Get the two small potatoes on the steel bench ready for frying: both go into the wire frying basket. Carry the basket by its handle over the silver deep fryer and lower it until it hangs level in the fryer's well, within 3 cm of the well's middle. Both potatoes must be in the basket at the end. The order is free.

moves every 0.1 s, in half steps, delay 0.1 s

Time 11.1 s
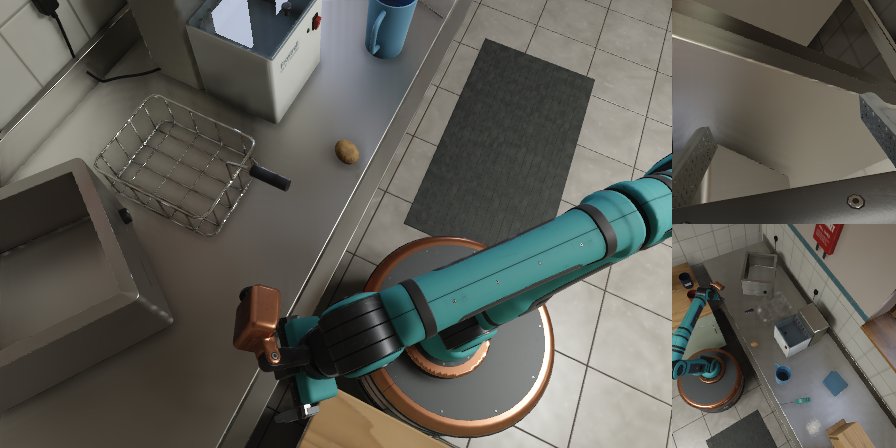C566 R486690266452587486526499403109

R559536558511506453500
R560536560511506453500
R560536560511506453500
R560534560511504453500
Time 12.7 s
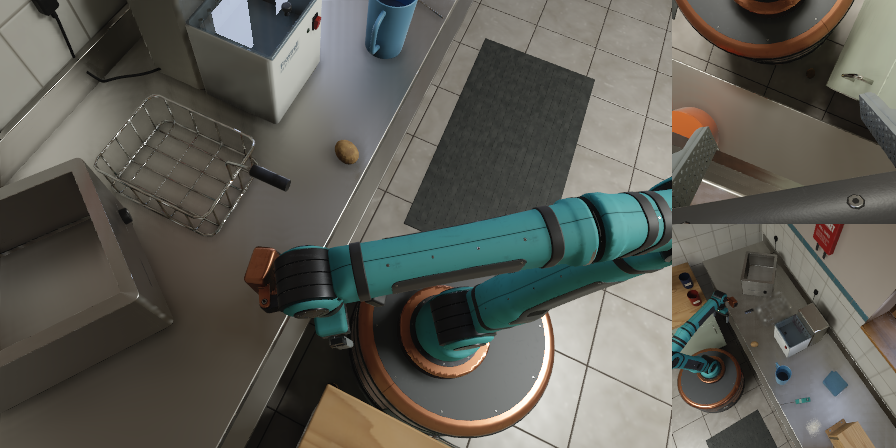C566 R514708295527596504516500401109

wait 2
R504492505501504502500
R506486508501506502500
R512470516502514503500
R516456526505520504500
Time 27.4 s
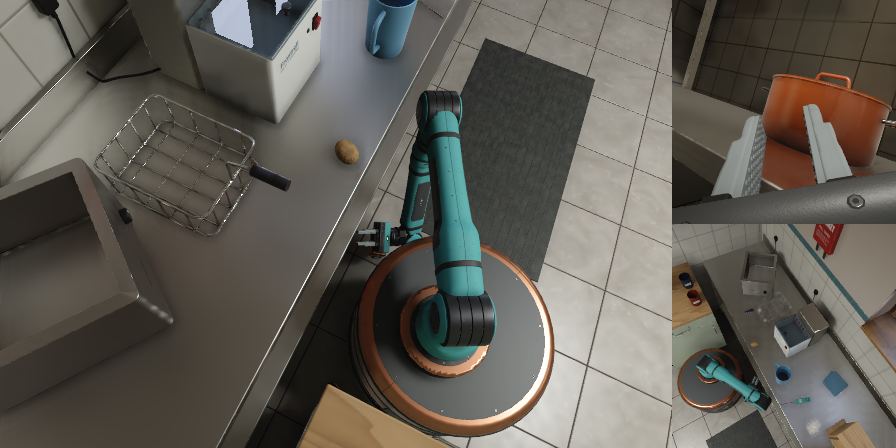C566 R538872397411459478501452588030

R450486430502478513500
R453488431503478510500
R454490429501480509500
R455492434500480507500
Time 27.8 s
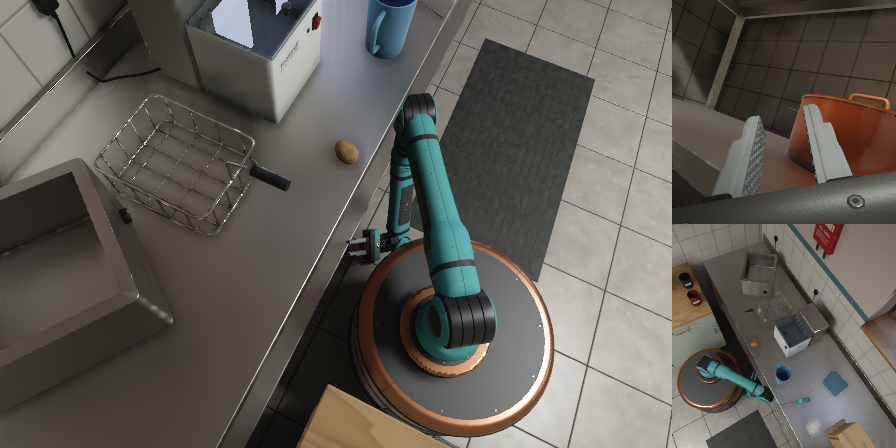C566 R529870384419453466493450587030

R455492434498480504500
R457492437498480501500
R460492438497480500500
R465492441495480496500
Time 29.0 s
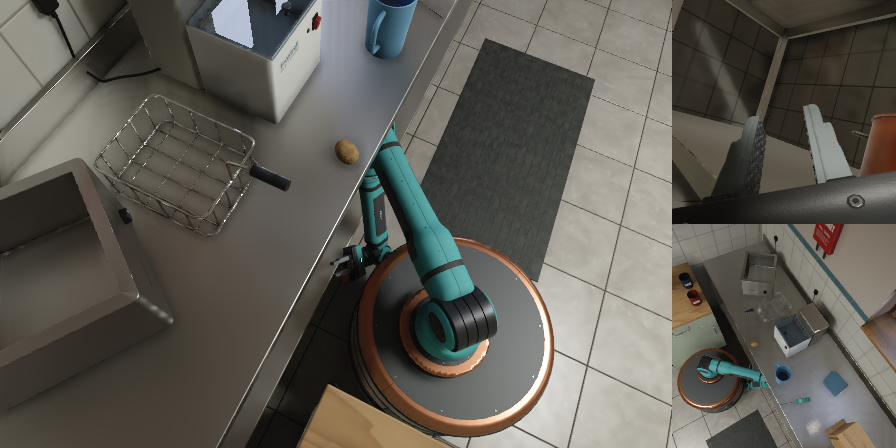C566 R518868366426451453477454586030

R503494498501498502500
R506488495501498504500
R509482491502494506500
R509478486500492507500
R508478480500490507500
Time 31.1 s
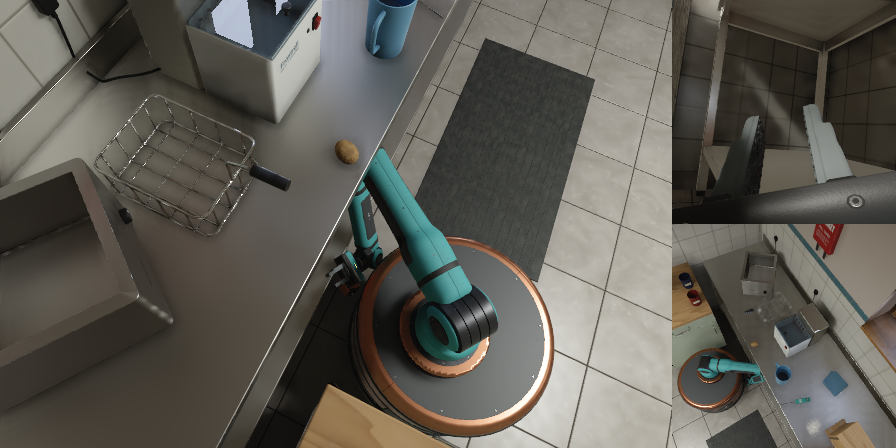C566 R515860353438448442448472581030

R482500461503492493500
R482504458505492494500
R484506457508492494500
R484504457508492494500
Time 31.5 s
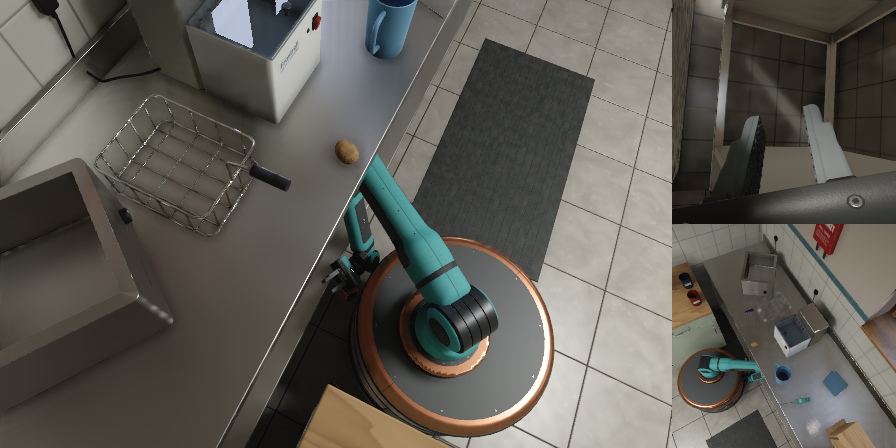C566 R512859348438450439444475579030

R484504457506492495500
R484502457506492495500
R486502456506492495500
R486504456509492496500
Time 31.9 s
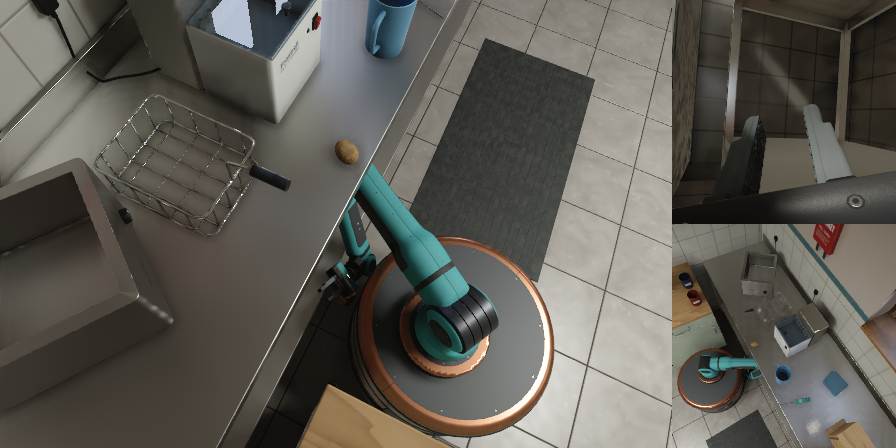C566 R509860341439454435439473575030

R487506455509492496500
R486508456509492496500
R488510457509492496500
R488510457509492496500
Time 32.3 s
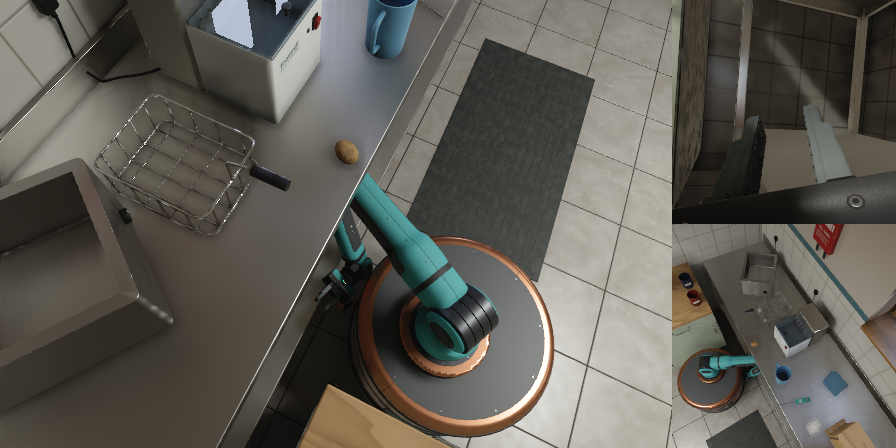C566 R507862333441459430435472571030

R488508457509492496500
R490506455511492495500
R490504455511492495500
R492504454510492497500
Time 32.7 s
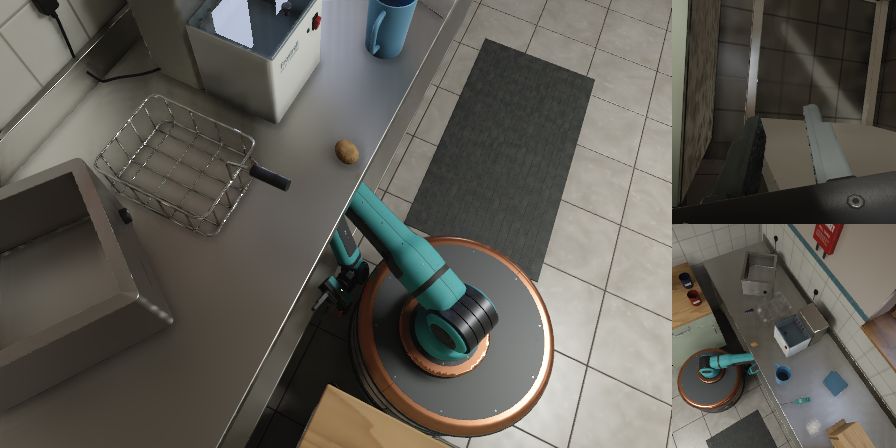C566 R505863325444465425431469566030

R492506454510492497500
R492508454510492497500
R491510457510492497500
R493510456510492497500
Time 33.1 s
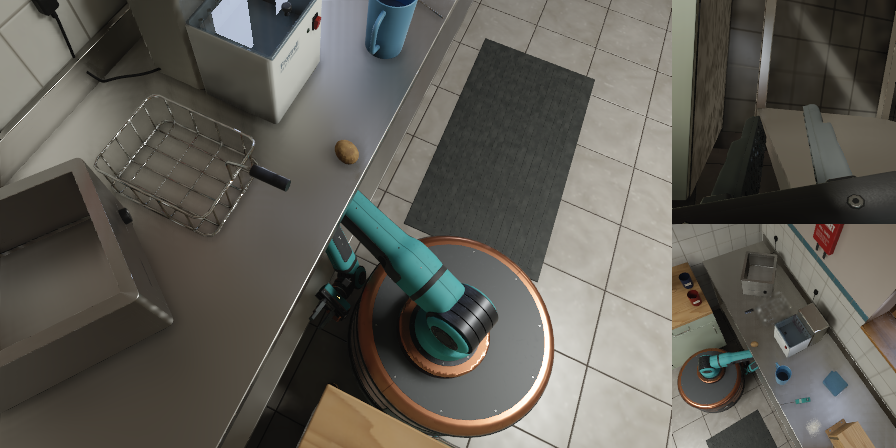C566 R503865319447470421428467561030

R493508456509492499500
R493508456508492497500
R493508456508492497500
R493510456508492497500
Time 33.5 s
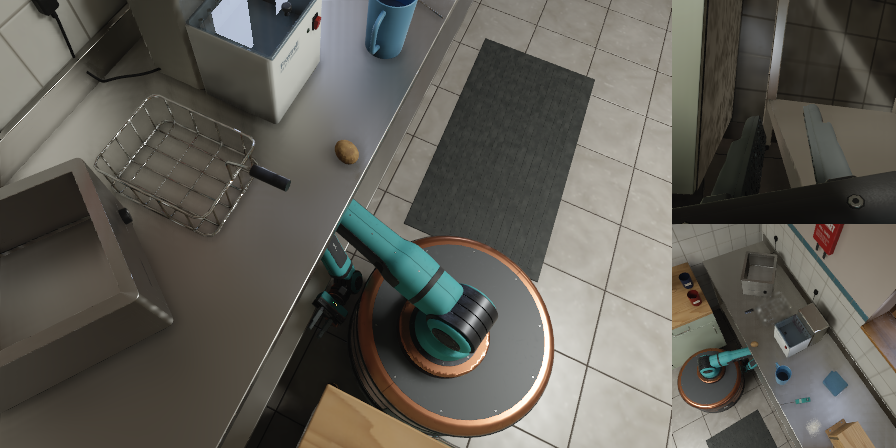C566 R502866311450475417425465556030

R495510455509492499500
R495510455510492500500
R496510456510492500500
R496514456512494499500
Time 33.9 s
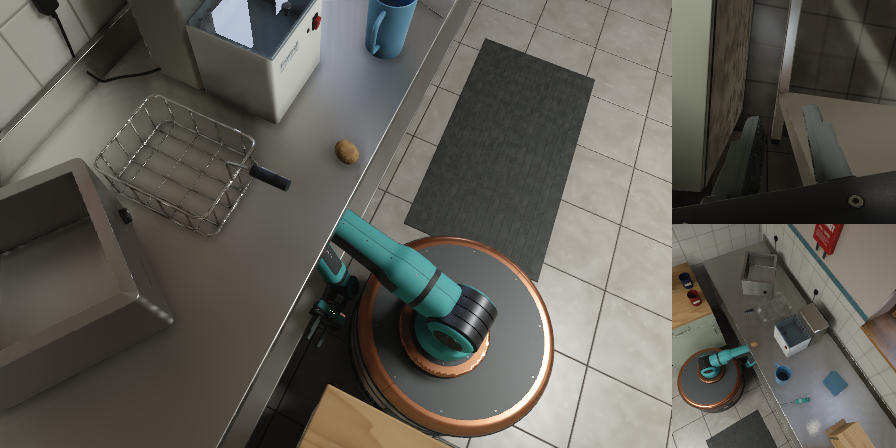C566 R501869303454480413422463550030

R497516458512494499500
R498518457513494501500
R500518458513492501500
R500520458514492499500
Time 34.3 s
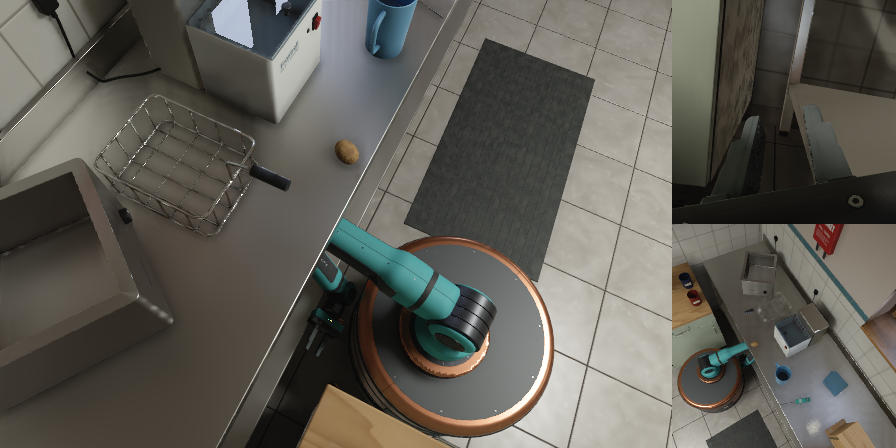C566 R500871296457485411420460545030

R501522460514492499500
R500526463516494498500
R502530464516494498500
R503532466517494500500
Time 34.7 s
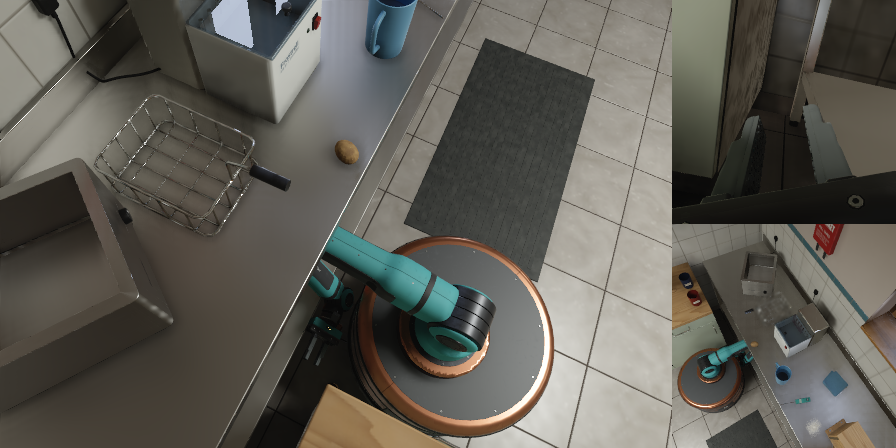C566 R500875290461492408418457539030

R503534466520492500500
R504536468520492500500
R505536469520492500500
R506538471521492502500
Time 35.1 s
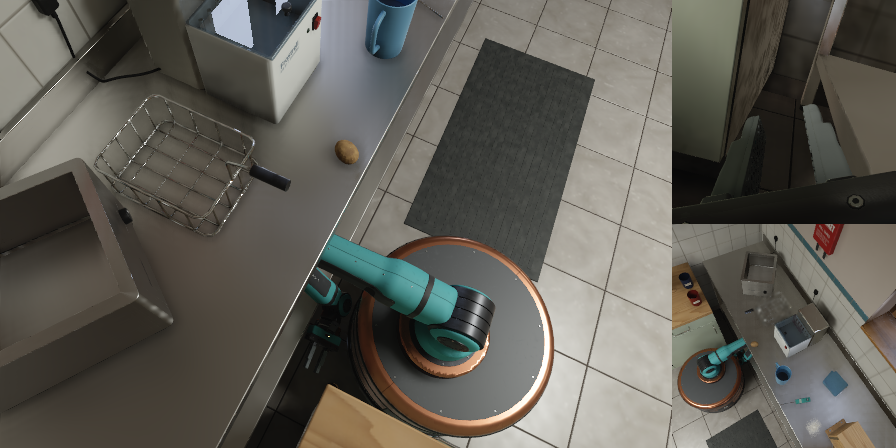C566 R501881285465502406417454531030

R508540470522492504500
R507538473523492505500
R509538474523490508500
R508536477523490508500
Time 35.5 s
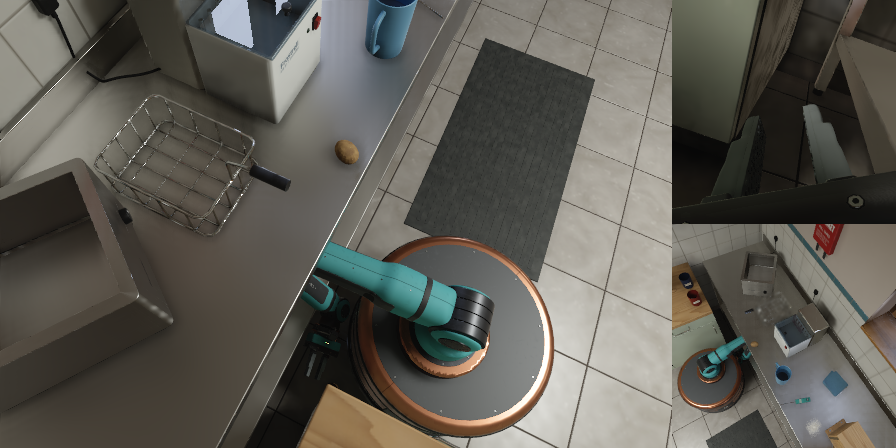C566 R502888280469512406417449521030

R508538477523490508500
R508540477522490504500
R508544477523492501500
R508546480522494496500
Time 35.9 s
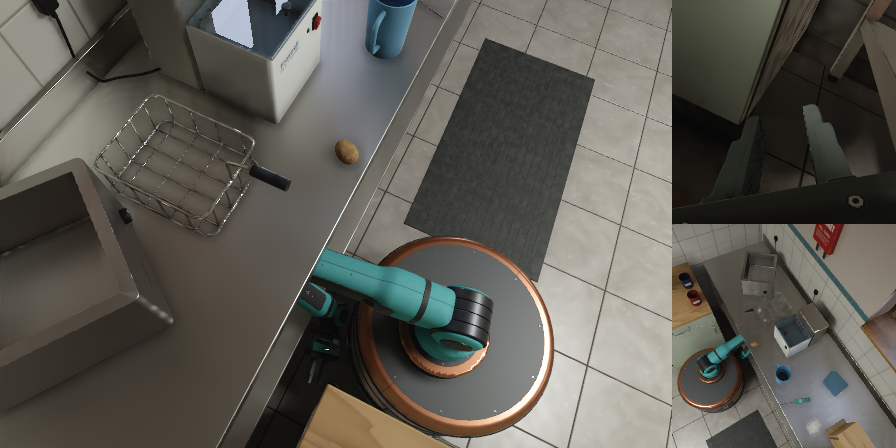C566 R503895276474524407418443508030

R507544483521494495500
R505534489516496496500
R503524493512498496500
hold
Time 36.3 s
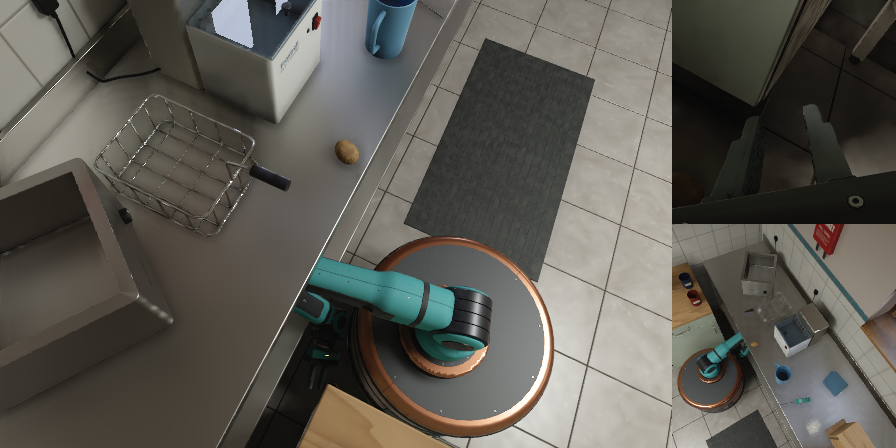C566 R504901273477534409417444500030

hold
hold
hold
hold
hold
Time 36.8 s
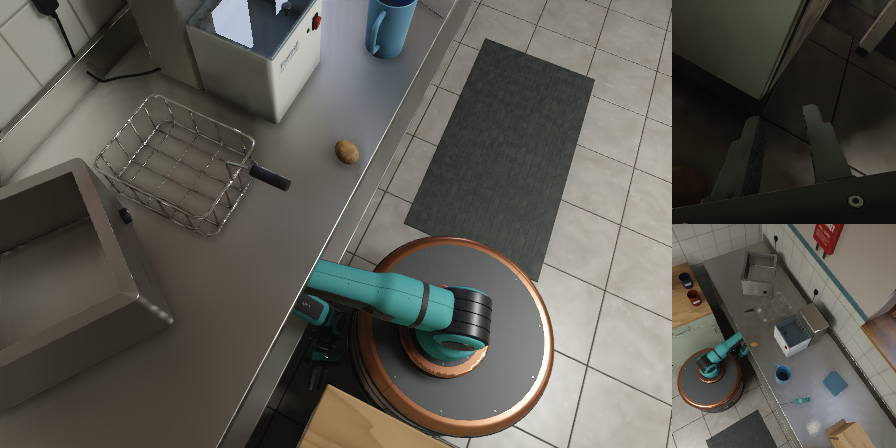C566 R504903273478537410416445498030

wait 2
R502504499504500499540
R504512495506498498540
R506526491513496493537
R506538488519496492500
R511548487523494488500
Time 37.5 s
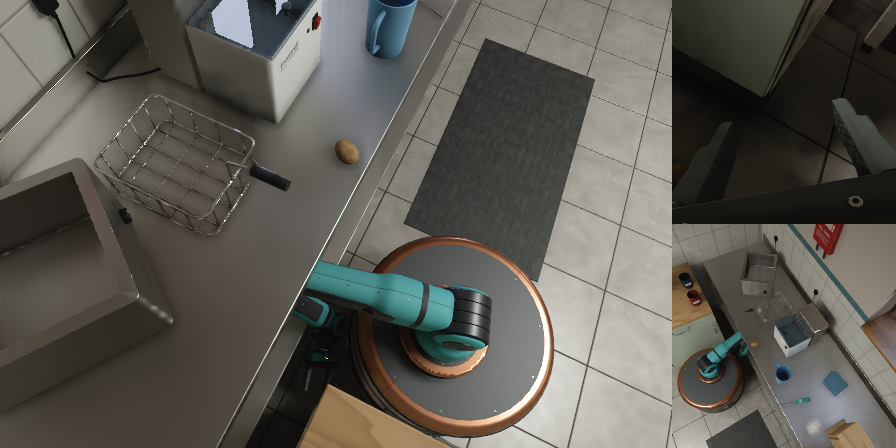C566 R505905272479540411416446496078

R515552487527492486500
R518554487527492483500
R522552489527490483500
R527548490526490481500
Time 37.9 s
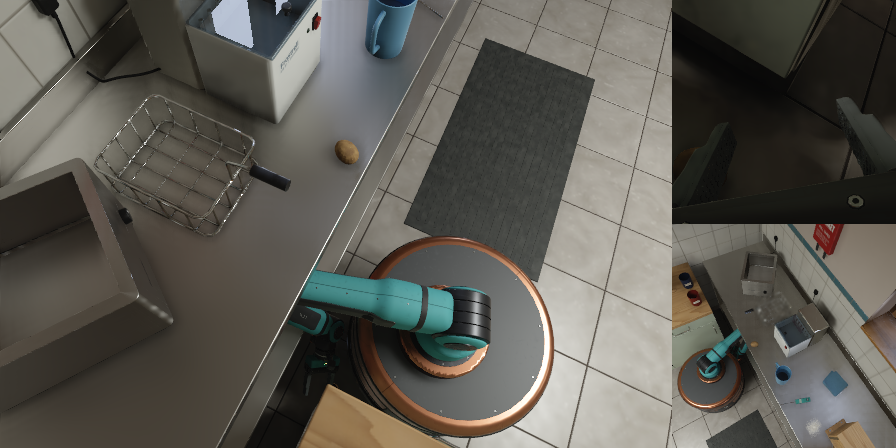C566 R507914270486553416412454486077

R531542492522488479500
R534536493521488478500
R534532495520488476500
R533528498521490475500
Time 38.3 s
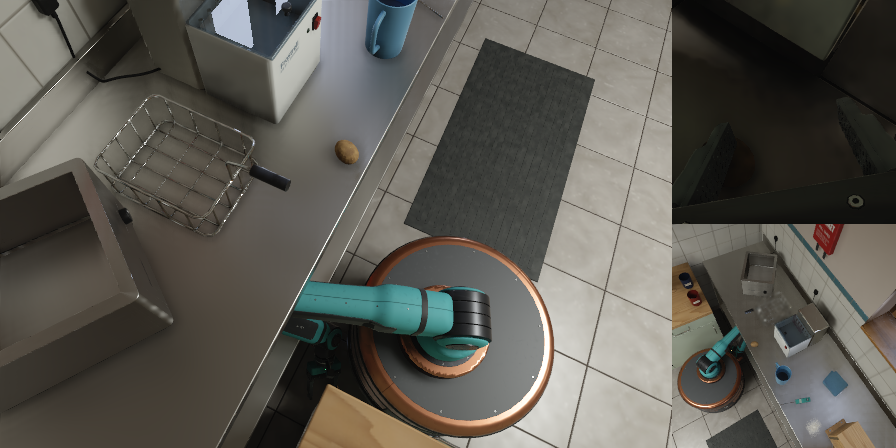C566 R512921269498564424409467475077

R532524499520492473500
R533520501519494474500
R533516501516494474500
R533514501517492476500
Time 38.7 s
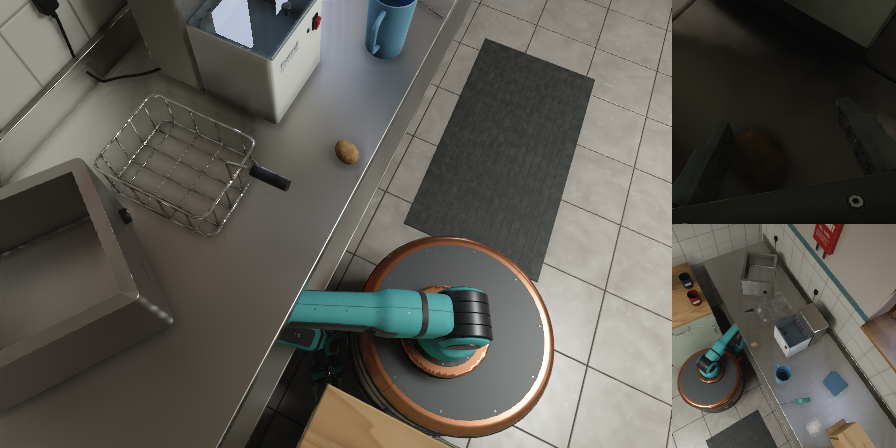C566 R517926268511572432407484468077

R530514503516490478500
R525520507519488486500
R517526510520488493500
R508532511520488500500
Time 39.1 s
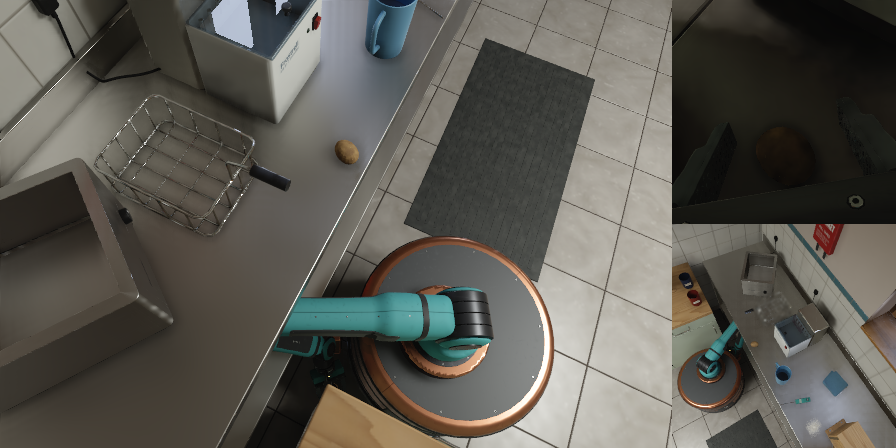C566 R522929269523576440407499462077

R502536513519490506500
R498534514519492509500
R498530514514492509500
R495522511511494509500
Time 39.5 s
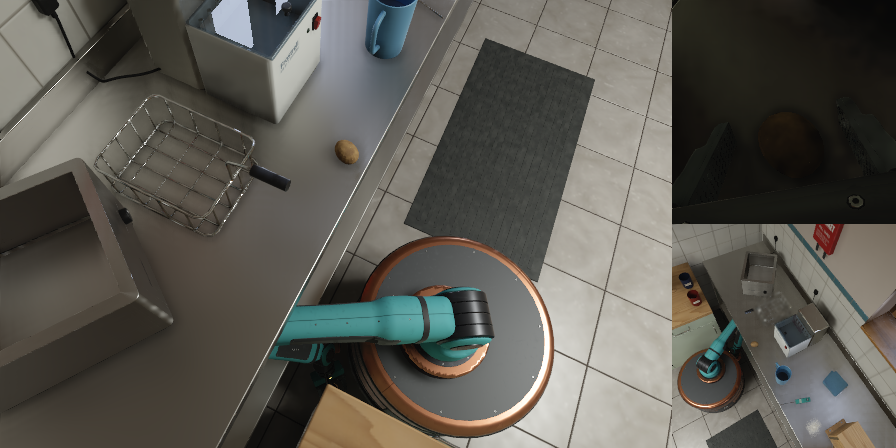C566 R523935271525583450410502457077

R496516508507496507500
R498508504
hold
hold
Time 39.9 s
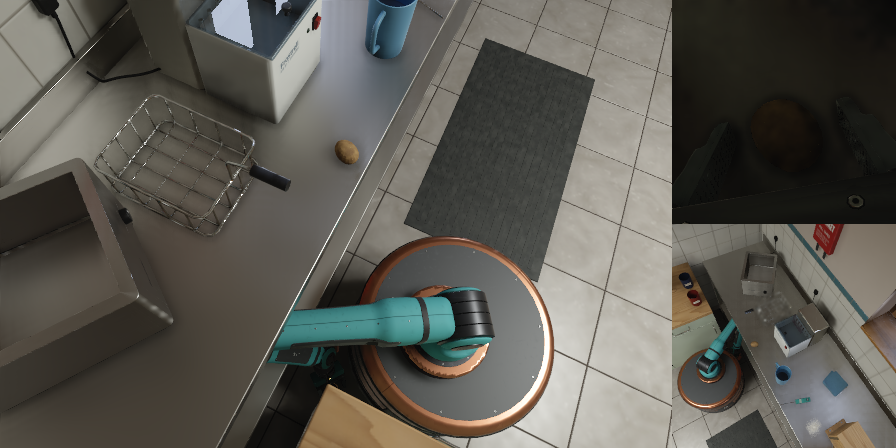C566 R522938273523586455411500455077

R500498500501500502492
hold
R500498500500500500492
hold
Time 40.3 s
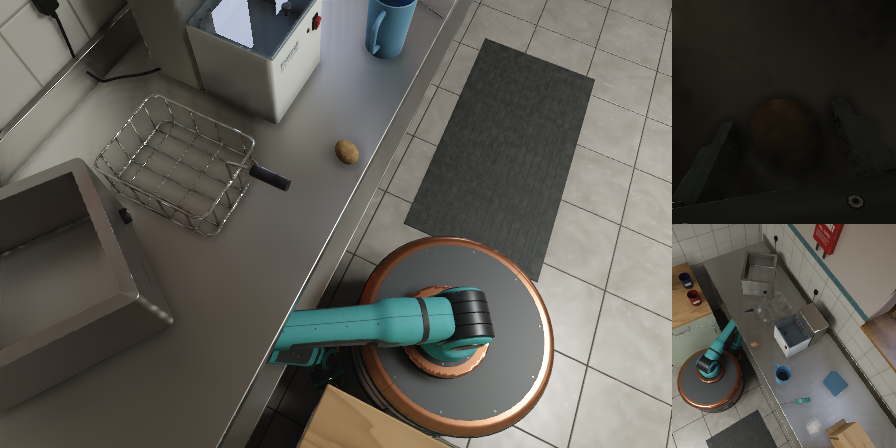C566 R522938273523586455411500454069

R500498500500500500492
hold
R500498500500500500492
hold
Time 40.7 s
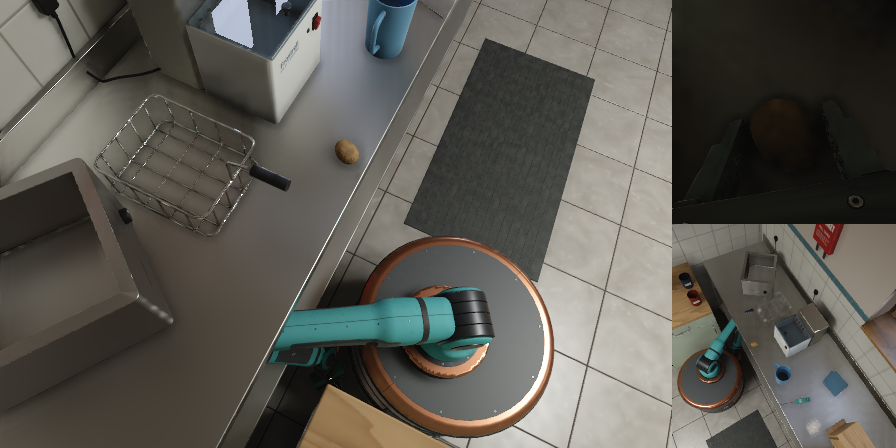C566 R522938273523586455411500454056

R500500500500500500492
hold
R500500500500500500492
hold
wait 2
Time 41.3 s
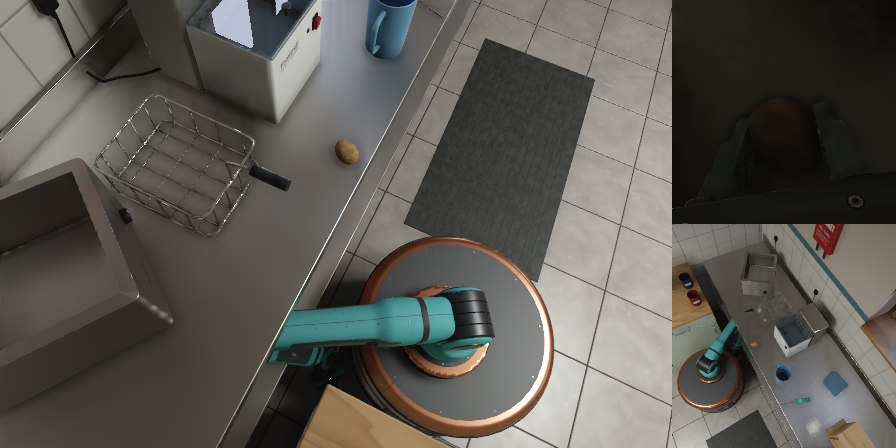C566 R522938273523586455411500455043

R499496498498498501500
R499494496495498504500
R496488491490500507500
R495480486484500509500
R491474484480502510500
R490470483478502511500
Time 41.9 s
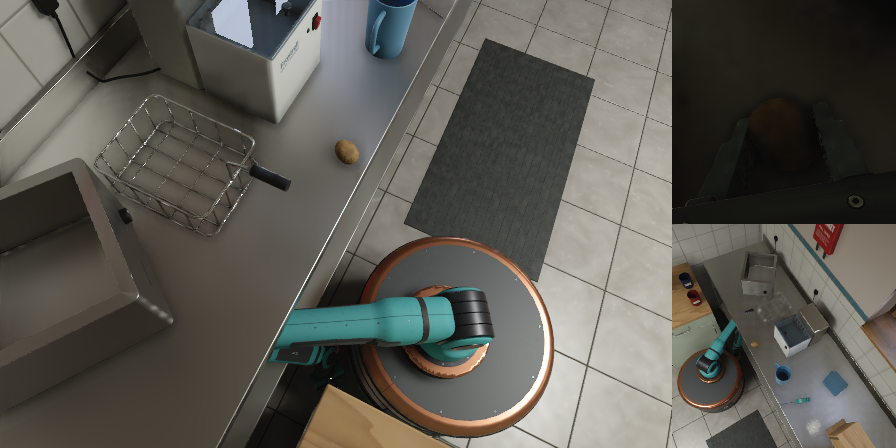C566 R522937271521585451411496454043

R487466485477504512500
R483464487475506513500
R477460492473510514500
R474456494473512514500
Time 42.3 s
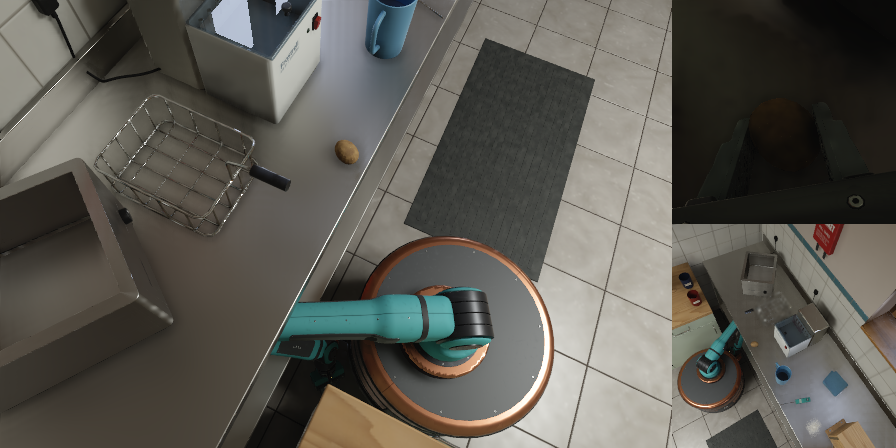C566 R519931269514578439411483458043

R472452498473516514500
R470448499473516514500
R468446503472518515500
R465444506473518517500
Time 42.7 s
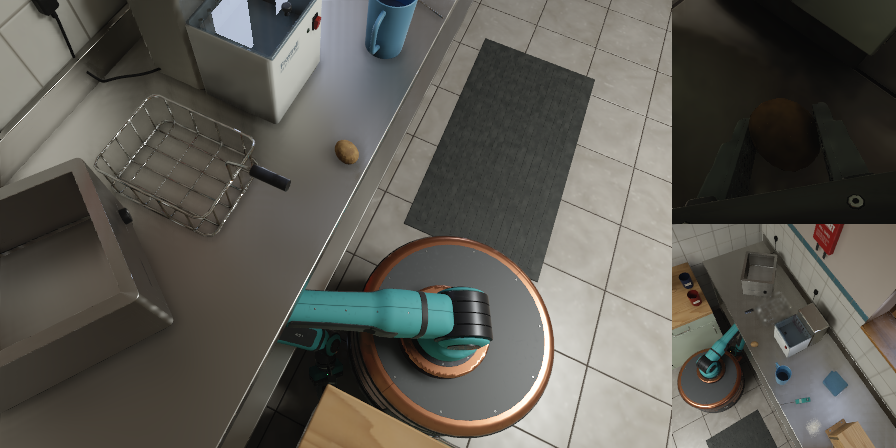C566 R515923268503568427410470469043

R465440510471516518500
R467436512470514519500
R471432514470514519500
R473430514468514518500
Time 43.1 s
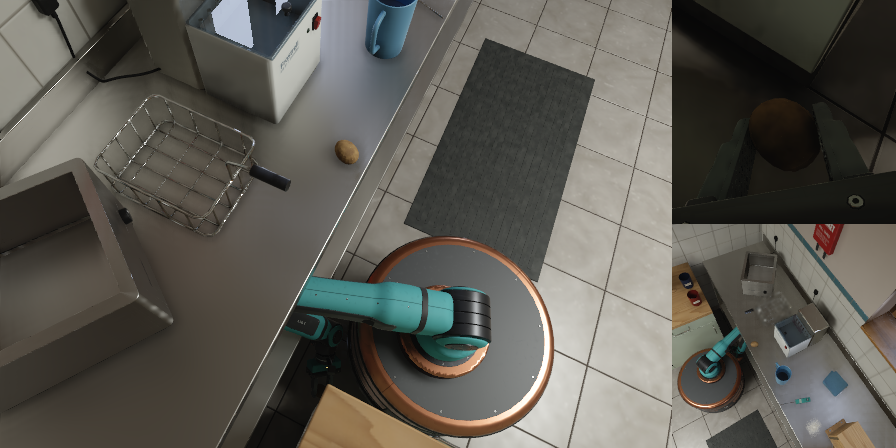C566 R509915269491557418411459481043

R477426516467512516500
R480424520466512515500
R484424522467512512500
R486426525467512509500
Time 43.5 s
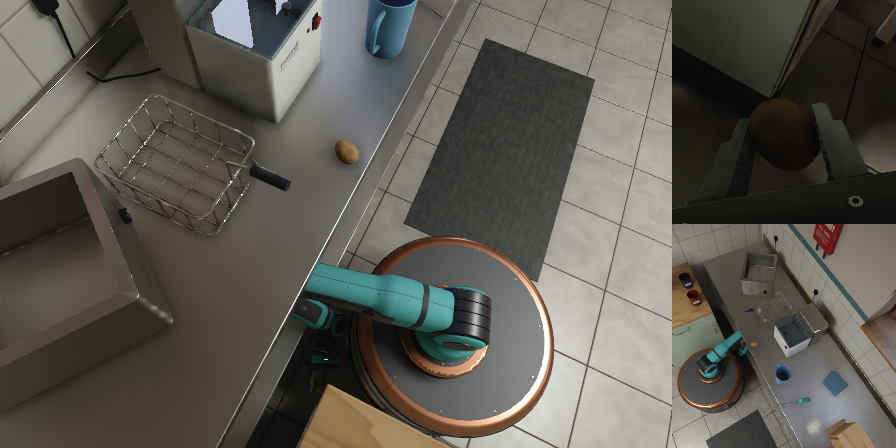C566 R505903272481540410414449496043

R488430528467512506500
R488434531468512503500
R489442530472512498500
R493450527475510496500
